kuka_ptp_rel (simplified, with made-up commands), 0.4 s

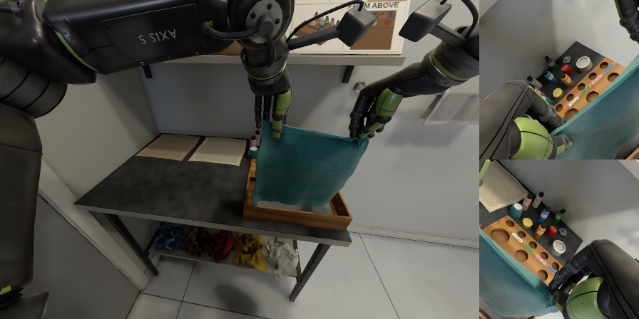R joints 125 52 -82 103 97 -89 43, 448 -199 292, -1 6 -100, 98 21 0, 0, tips 14 47 121, 20 58 126, 4 56 125, -12 50 122, -27 52 109. L joints 133 19 -93 94 -80 78 -115, 443 -26 289, -1 -6 -100, -97 24 -1, 0, tips 16 -38 125, 22 -49 125, 6 -47 125, -12 -47 121, -28 -49 110. Torso joints 239. Base. Head 8 35. Camera 108 11 445, 81 11 -58, 14 -99 0

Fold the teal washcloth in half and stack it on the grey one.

R: PTP_REL {A1 -0.02, A2 -0.22, A3 0.00, A4 0.12, A5 -0.05, A6 0.04, A7 0.32}
L: PTP_REL {A1 -0.01, A2 0.29, A3 0.00, A4 0.27, A5 -0.02, A6 0.00, A7 -0.02}
